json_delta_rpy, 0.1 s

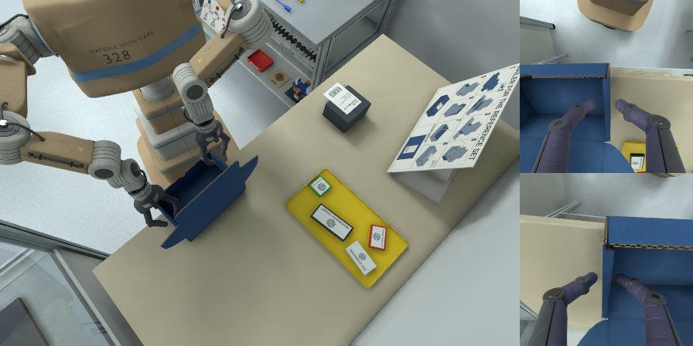R 517 -152 857, 38 12 -92, -29 96 0, 26, tips 0 -21 146, 0 21 147. L 416 69 897, 22 0 -98, -30 95 -7, 29, tips 0 21 146, 0 -25 150. Base. Camera 873 -12 1860, -33 17 -93, 48 88 -1

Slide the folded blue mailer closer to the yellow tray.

{"right": {"position": {"x": 0.3, "y": 0.2, "z": -0.2}}, "left": {"position": {"x": 3.2, "y": 1.1, "z": -19.7}, "grip": 0.20}}
